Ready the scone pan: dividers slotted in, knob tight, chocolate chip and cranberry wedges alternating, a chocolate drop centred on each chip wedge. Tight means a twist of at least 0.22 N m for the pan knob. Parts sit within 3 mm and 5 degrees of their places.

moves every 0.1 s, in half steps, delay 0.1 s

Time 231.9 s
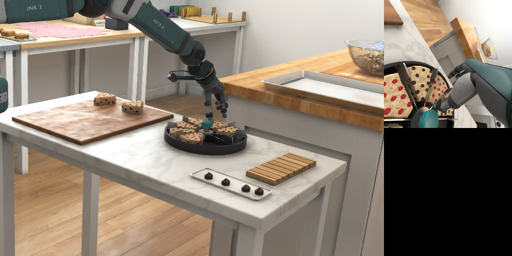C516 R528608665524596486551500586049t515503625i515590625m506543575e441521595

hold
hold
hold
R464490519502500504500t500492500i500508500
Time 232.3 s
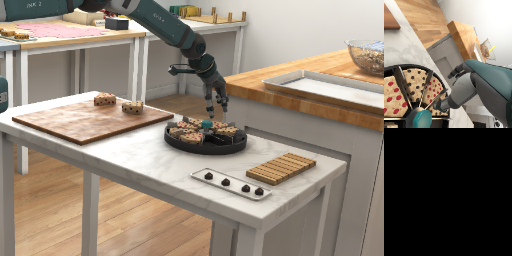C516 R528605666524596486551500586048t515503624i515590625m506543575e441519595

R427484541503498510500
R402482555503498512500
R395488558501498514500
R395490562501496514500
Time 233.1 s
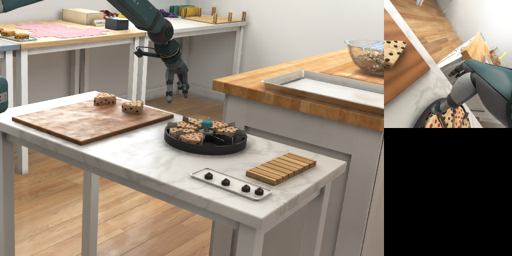C516 R494601685510599489548505588060t515495624i515598625m506543575e428507603

R393492564499496514500
R399498558499496512500
R412510551499498510500
R433528539499498508500
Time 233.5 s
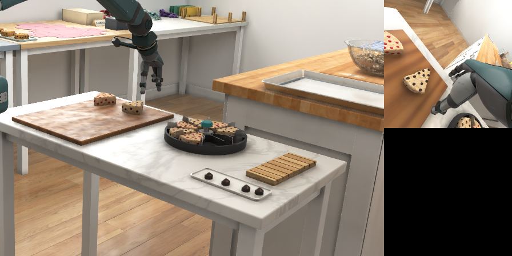C516 R473600697502599488545510589060t515495624i515598625m506543575e419506609

R456540527
R477530512500500502500
hold
R498500500
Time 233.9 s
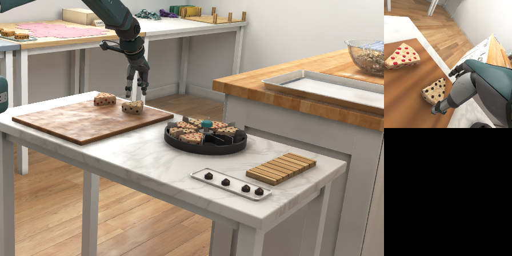C516 R463606703498599488544512589060t515495624i515598625m506543575e416510613

hold
R500504502
R500522502
R502540502
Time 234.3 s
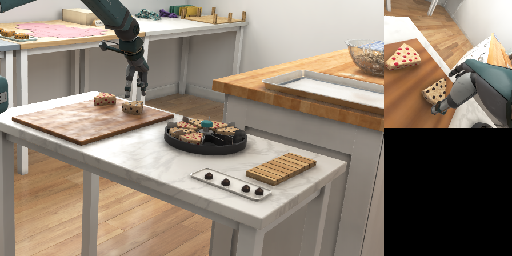C516 R462606703498599488544512589060t515495624i515598625m506543575e416511613

R502550500
R502546500
R500526500
R500510500
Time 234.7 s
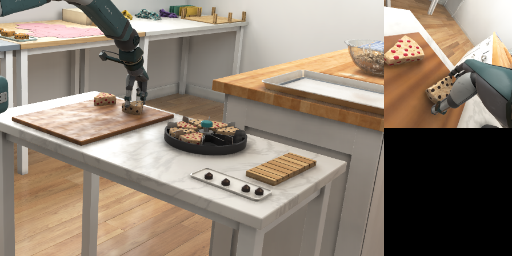C516 R463615703498599488544512589060t515495624i515598625m506543575e417517615

hold
hold
Rt500512500i500487500
hold
Rt500511500i500488500
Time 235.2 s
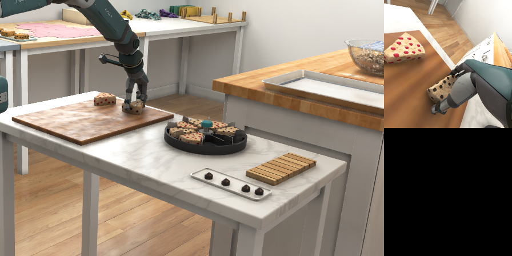C516 R463616703498599488544512589057t515497625i515596625m506543575e417518615

Rt500510500
Rt500504500i500494500
hold
Rt500503500
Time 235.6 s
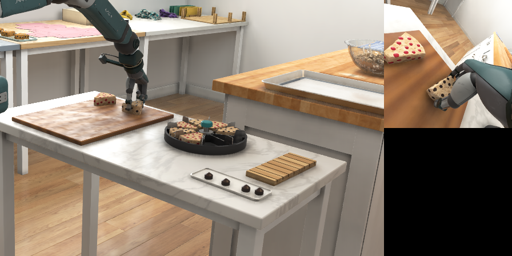C516 R463616703498599488544512589042t515508625i515586625m506543575e417518615

Ri500495500
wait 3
Rt500499500
Rt500503500i501496500m500500498
Rm500500497
R498500500498490496500i501496500
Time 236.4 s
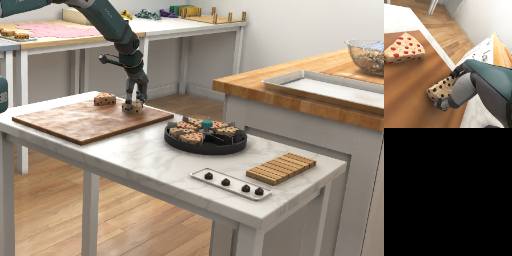C516 R463616703498599488544512589041t515507625i515583625m506544574e417518615

R498498500495476488500m500500497
R496498502493466481500i500496500m500500497
R496500502494462479500m500500497
R494500500494462479500i500496500
